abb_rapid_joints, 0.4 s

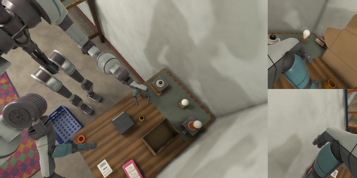R joints 95 61 -71 127 -135 107 -20, 661 -308 540, 77 19 -61, 7 -97 -21, 119, tips 21 -14 152, 30 130 154, 6 130 155. L joints 10 12 -13 107 1 -44 80, 692 116 81, 53 -62 -58, -76 -65 0, 37, tips 21 -19 153, 21 -97 155, 9 -54 93. Torso joints 562. Base. Camera 779 -163 1083, -18 31 -93, 87 50 0
T_ROB_R: MoveAbsJ [95.1,61.0,-70.6,127.3,-135.0,106.9,-19.8], vmax, fine, tool0;
T_ROB_R: g_MoveTo 119.0;
T_ROB_R: Set_thumb [21.3,-13.6,151.9];
T_ROB_R: Set_index [29.9,129.6,153.6];
T_ROB_R: Set_middle [5.8,130.2,154.5];
T_ROB_L: MoveAbsJ [10.3,12.4,-13.3,107.0,0.7,-44.3,80.5], vmax, fine, tool0;
T_ROB_L: g_MoveTo 36.6;
T_ROB_L: Set_thumb [21.3,-18.8,153.1];
T_ROB_L: Set_index [21.4,-97.1,154.5];
T_ROB_L: Set_middle [8.8,-54.4,92.9];
Set_torso [562.2];
Set_base [0.0,0.0,0.0];

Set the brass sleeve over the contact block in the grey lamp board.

T_ROB_R: Set_thumb [21.2,-13.5,151.9];
T_ROB_L: MoveAbsJ [13.3,12.4,-19.8,101.5,-3.7,-40.9,86.7], vmax, fine, tool0;
T_ROB_L: Set_thumb [21.3,-18.5,153.1];
T_ROB_L: Set_index [21.4,-96.9,154.5];
T_ROB_L: Set_middle [8.8,-54.5,92.2];
Set_base [0.1,0.0,0.0];
